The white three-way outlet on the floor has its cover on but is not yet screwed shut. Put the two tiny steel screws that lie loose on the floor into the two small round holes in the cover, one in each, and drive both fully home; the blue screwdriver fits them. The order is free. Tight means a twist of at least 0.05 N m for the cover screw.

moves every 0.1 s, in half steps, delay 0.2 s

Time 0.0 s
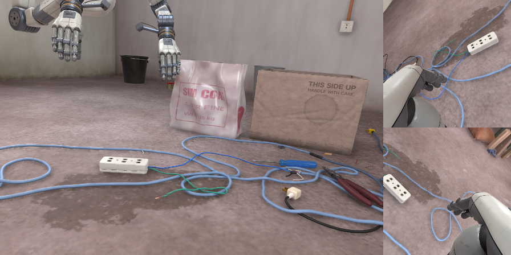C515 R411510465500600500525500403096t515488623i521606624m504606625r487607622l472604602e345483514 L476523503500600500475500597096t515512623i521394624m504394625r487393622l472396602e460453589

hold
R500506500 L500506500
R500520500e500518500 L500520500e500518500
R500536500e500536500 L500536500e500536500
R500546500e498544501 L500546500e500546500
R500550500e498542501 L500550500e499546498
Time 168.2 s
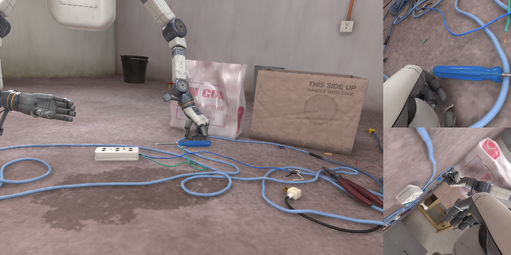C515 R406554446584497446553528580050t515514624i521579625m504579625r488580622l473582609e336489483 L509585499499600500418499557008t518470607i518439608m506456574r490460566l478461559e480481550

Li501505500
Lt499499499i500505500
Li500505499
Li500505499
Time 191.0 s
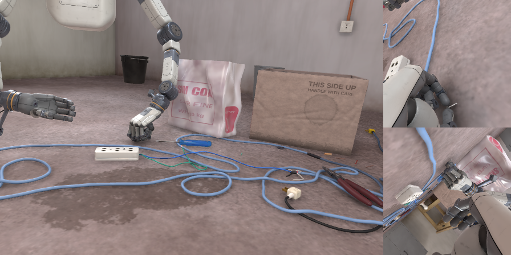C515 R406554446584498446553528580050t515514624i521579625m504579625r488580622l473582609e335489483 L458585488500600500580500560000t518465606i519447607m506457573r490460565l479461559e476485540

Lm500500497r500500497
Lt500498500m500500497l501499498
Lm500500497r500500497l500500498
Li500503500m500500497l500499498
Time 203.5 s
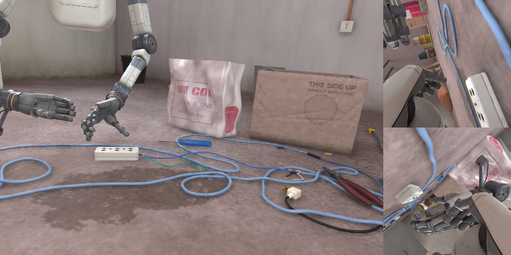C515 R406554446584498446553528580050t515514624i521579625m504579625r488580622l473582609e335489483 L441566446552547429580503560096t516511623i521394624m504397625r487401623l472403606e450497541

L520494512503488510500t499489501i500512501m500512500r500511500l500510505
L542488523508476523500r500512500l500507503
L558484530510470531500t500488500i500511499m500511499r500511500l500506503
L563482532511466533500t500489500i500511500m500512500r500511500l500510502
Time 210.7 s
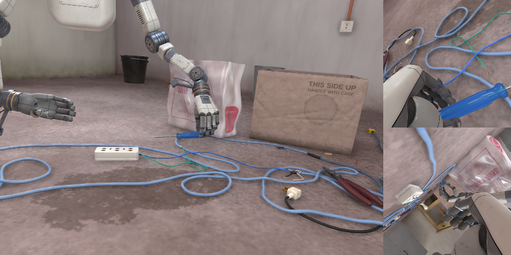C515 R406554446584498446553528580050t515514624i521579625m504579625r488580622l473582609e336489483 L513570483500600500468500595019t516475625i521442625m504439625r487437621l472445610e463492546

L494484494
hold
hold
hold
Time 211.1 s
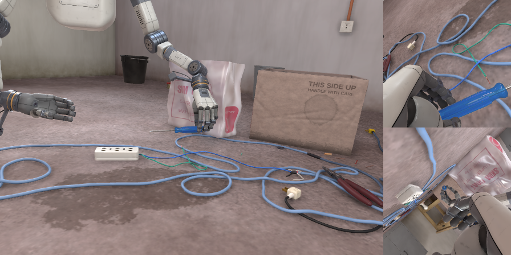C515 R406554446584498446553528580050t515514624i521579625m504579625r488580622l473582609e336489483 L511565481500600500467500595019t516475625i521442625m504439625r487437621l472445610e461492548

Lt500484496i500508497m500505498r500501500
Lt500487497i500507498m500505499
Lt500489497i500506498m500504499
L500498500t500490498
Lt499491498i500506498
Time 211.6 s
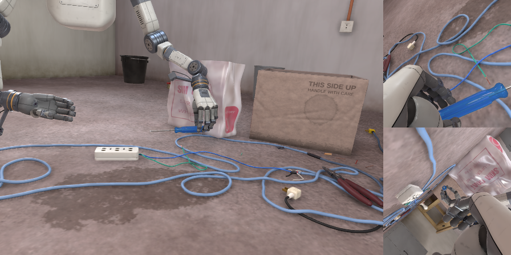C515 R406554446584498446553528580050t515514624i521579625m504579625r488580622l473582609e336489483 L511565482500600500467500595019t515475625i521441626m504439626r487437621l472445610e461492548

hold
Lt500491498
Lt500492498
hold
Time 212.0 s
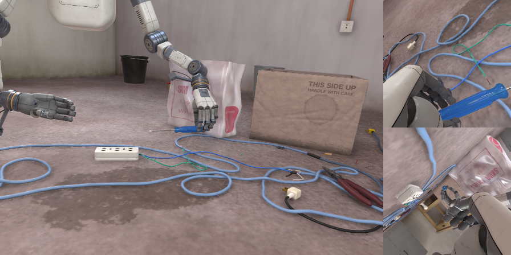C515 R406554446584498446553528580050t515514624i521579625m504579625r488580622l473582609e336489483 L511565482500600500467500595020t515475625i521442626m504439626r487437621l472445610e461492548

Li499505499m500503499
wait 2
Lt500493499i500504499
hold
Lt499494499
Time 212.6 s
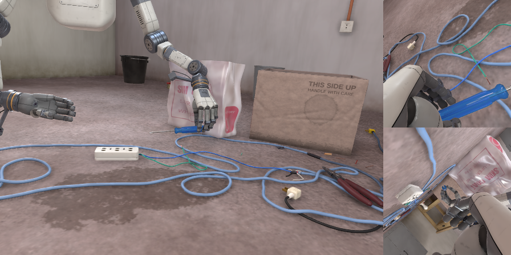C515 R406554446584498446553528580050t515514624i521579625m504579625r488580622l473582609e336489483 L511565482500600500467500595020t515476624i521442626m504439626r487437621l472445610e461492548

hold
Lt499494499i500504499m500504499l500501500
Lt501497500i500501500
Lt501496501i500504501m500504501r500504500l500502500
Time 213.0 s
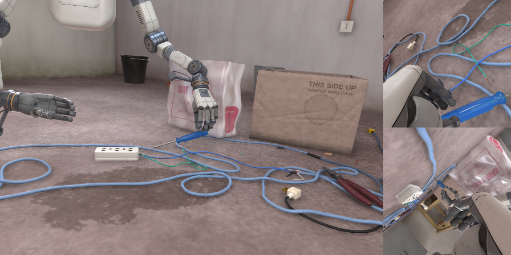C515 R406554446584498446553528580050t515514624i521579625m504579625r488580622l473582609e336489483 L511565482500600500467500595013t515471624i521445625m504442625r487438621l472445610e461492548

Lm500504501
Lt500496500m500505500r500504500
Lt500494500m500504500r500504500
Lt500494500r500504500
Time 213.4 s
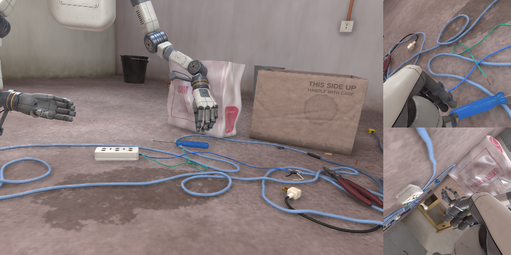C515 R406554446584498446553528580050t515514624i521579625m504579625r488580622l473582609e336489483 L511565482500600500467500595005t515467624i521448626m504446626r487440621l472447610e461492548

Lt500495500m500501500r500504500
Lt500495500r500505500
L502504499500502500500t500497500i500499500m500499500r500502501l500499500
L505512497500508500500t500506501i500491501m500490501r500493501l499491501
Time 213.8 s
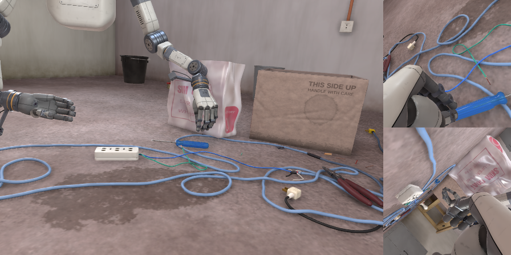C515 R406554446584498446553528580050t515514624i521579625m504579625r488580622l473582609e336489483 L511565482500600500467500595000t515461625i521449626m504449626r487445621l472447610e461492548

L507518496500514500500t500518500i501480500m500484500r500483501l499481501
L509518495500516500500t500523500i500477500m500481500r500480500l500479500
L511518494500516500500t500518499i500482499m500486499l501484499
L509520495500514500500m500488500r500490499l501491499
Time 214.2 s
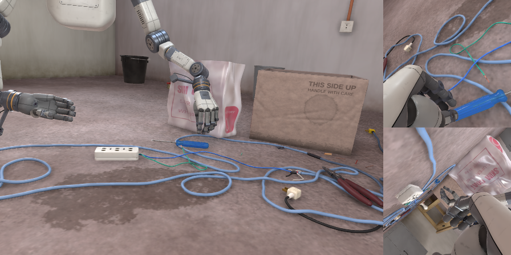C515 R406554446584498446553528580050t515514624i521579625m504579625r488580622l473582609e336489483 L512567481500600500473500596010t515466625i521441627m504441626r487440622l471439611e464492546

L508520498500512500500r500494499l501494499
L504518498
L502518499
L500520500
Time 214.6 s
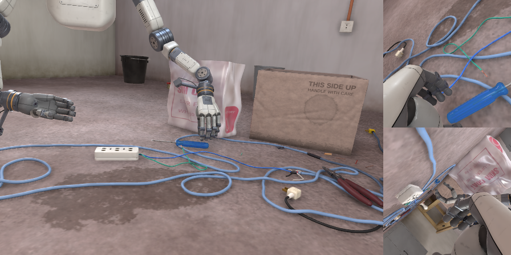C515 R406554446584498446553528580050t515514624i521579625m504579625r488580622l473582609e336489483 L514571480500600500483500599045t515483625i521423626m504424626r487424622l472422610e468490540

L502520499
L502520499
L501520502
L501520502
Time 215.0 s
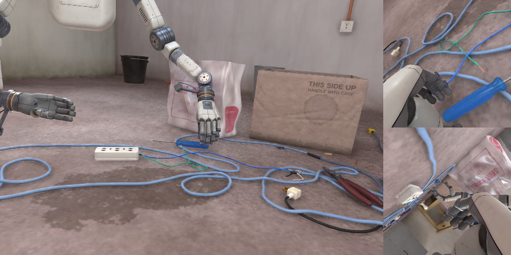C515 R406554446584498445553528580050t515514624i521579625m504579625r488580622l473582609e336489483 L514576480499600500484500599046t515484624i521423626m504423626r487422621l472420609e469489535

L500516500
L500508500
hold
hold
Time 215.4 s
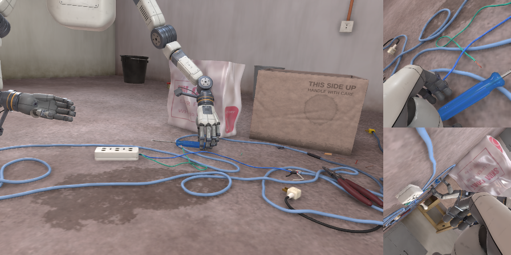C515 R406554446584498446553528580050t515514624i521579625m504579625r488580622l473582609e336489483 L514580480499600500484500599046t515484624i521423626m504423626r487422621l472420609e471488530

Lt500495500i500504500m500504500r500503500l500504500
Lt500493500i500505500m500506500r500505500l500505500
Li500506500l500505500
Lt500495500i500506500m500506500r500505500l500505500
Lt500496500i500506500m500506500r500505500l500505500
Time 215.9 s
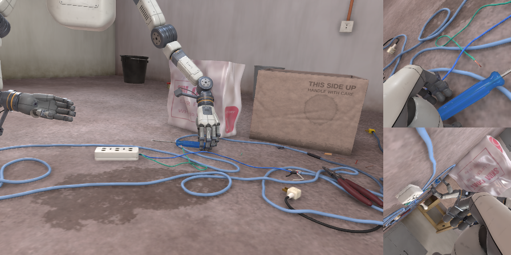C515 R406554446584498446553528580050t515514624i521579625m504579625r488580622l473582609e336489483 L514580480499600500484500599039t515480624i521426626m504426626r487424621l472423609e471487529

Lt500496500i500506500m500506500r500505500l500505500
Lt500496500i500506500m500506500r500505500l500505500
Lt500496500i500506500m500506500r500505500l500505500
Lt500495500i500506500m500506500r500505500l500505500
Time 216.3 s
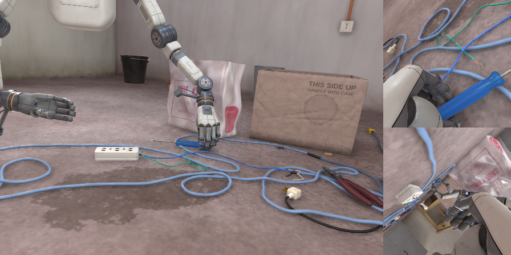C515 R406554446584498446553528580050t515514624i521579625m504579625r488580622l473582609e336489483 L514580480499600500484500599026t515475625i521433626m504433626r487431621l472429609e471487529

Lt500500499i500506500m500501500r500505500l500505500
Lt500497499i500502499m500502499r500508500l500508500
Lt500490497i499504498m500504498r500508500l501507500
Lt501482496i499506498m500505498r500505500
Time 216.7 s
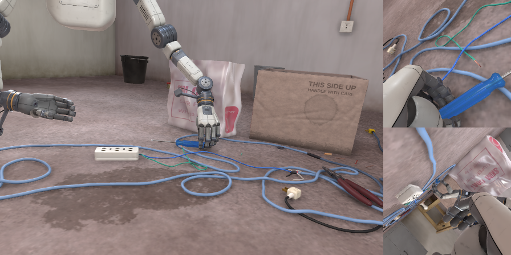C515 R406554446584498446553528580050t515514624i521579625m504579625r488580622l473582609e336489483 L514580480499600500484500599020t515473625i521439626m504438626r487437621l472435609e471487529

Lt501480494i499509497m501505498r501502499
Lr501503499l500501500
Lt499482495i500511496m501505498
Lt499483495r500503499
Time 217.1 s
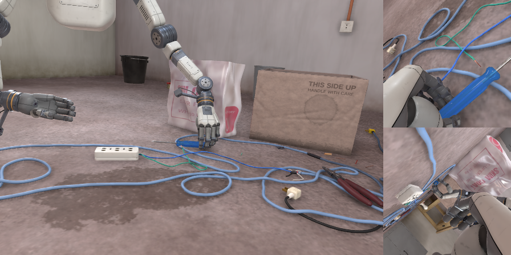C515 R406554446584498446553528580050t515514624i521579625m504579625r488580622l473582609e336489483 L514580480500600500484500599018t517471624i521439626m504439626r487441622l473442609e471487529

hold
hold
hold
hold
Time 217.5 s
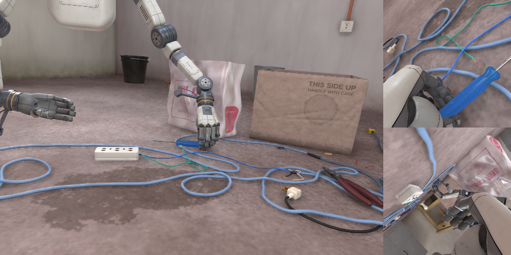C515 R406554446584498446553528580050t515514624i521579625m504579625r488580622l473582609e336489483 L514580480500600500484500599017t517471624i521439625m504439626r487441622l473443609e471487529

hold
Lt498482495i500510497m500505498
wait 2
L500494500
L497484499
L496476500
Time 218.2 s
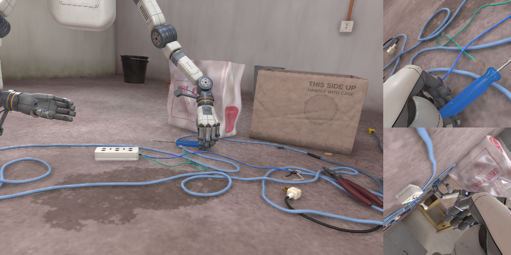C515 R406554446584498446553528580050t515514624i521579625m504579625r488580622l473582609e336489483 L514580480500600500484500599017t516471624i522439625m504439626r487441622l473443609e471487529

L494468501
L493462499
L491462500
L494468501t497482495i499509497r501504498
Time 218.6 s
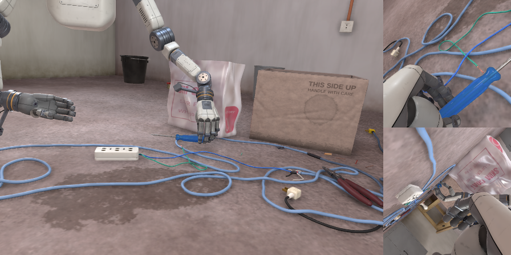C515 R406554446584498446553528580050t515514624i521579625m504579625r488580622l473582609e336489483 L513574480500600500484500599017t516471624i522439626m504439626r487441622l473443609e469490537

L496476500
L497486499
Lr501503499
hold
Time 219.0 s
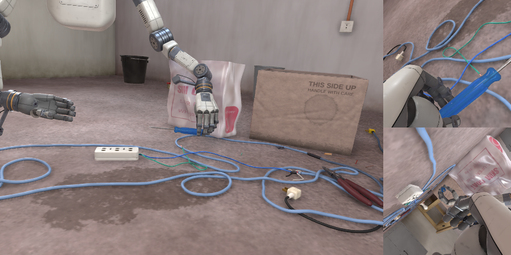C515 R406554446584498446553528580050t515514624i521579625m504579625r488580622l473582609e336489483 L512568480500600500484500599017t516471625i521439626m504439626r488441621l473443609e467490544

hold
Lt497486496i499508498m500504499r500503499
Lt497488496i499506498m500503499r500502499
Lt497490497
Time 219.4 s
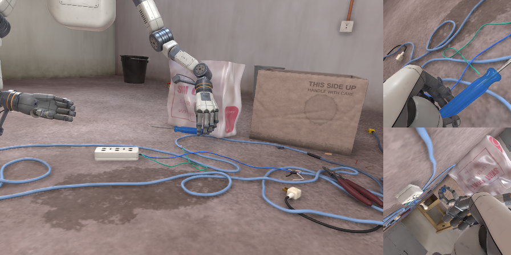C515 R406554446584498446553528580050t515514624i521579625m504579625r488580622l473582609e336489483 L512568480500600500484500599017t516471625i521439626m504439626r488441622l473443609e467490545

Lt497491497i500505498m500502499
Lt497491498i500504499r500502499
Lt498492498
Li500503499
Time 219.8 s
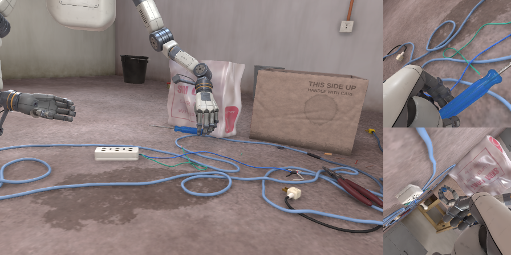C515 R406554446584498446553528580050t515514624i521579625m504579625r488580622l473582609e336489483 L512568480500600500484500599018t515472624i521440625m504439626r488440621l473443609e467490545

Lr500502499
hold
Lt499493498r501501499
Lt499491498i500504499
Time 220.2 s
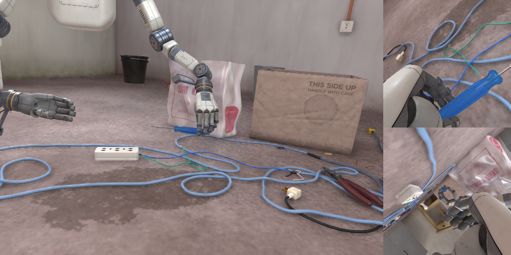C515 R406554446584498446553528580050t515514624i521579625m504579625r488580622l473582609e336489483 L512568480500600500484500599019t514473624i521439625m504438626r487440621l473443609e467490545

Lt499488497i500506498m500503499e515490510
Lt499487497r500501500e530480518
Le537474518
Lt500487497e538472516
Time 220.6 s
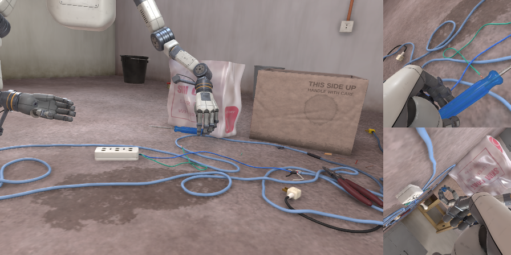C515 R406554446584498445553528580050t515514624i521579625m504579625r488580622l473582609e336488483 L512568480500600500484500599018t514472624i521439625m504438626r488439621l473443609e468489546

L498500501t500488497r500502499e538472511
Le535472506
Le535472501
Le533472498
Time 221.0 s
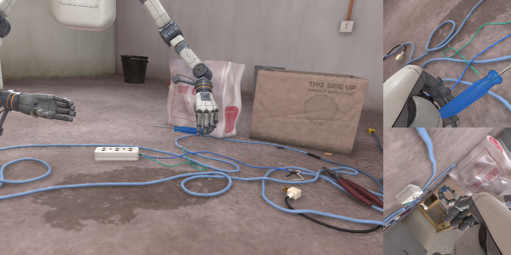C515 R406554446584498446553528580050t515514624i521579625m504579625r488580622l473582609e336489483 L512568480500600500484500599018t515472624i522439625m504438626r487439621l473443609e476484549

Le529474495
Le527474492
L498500501e525476491
Le522478490
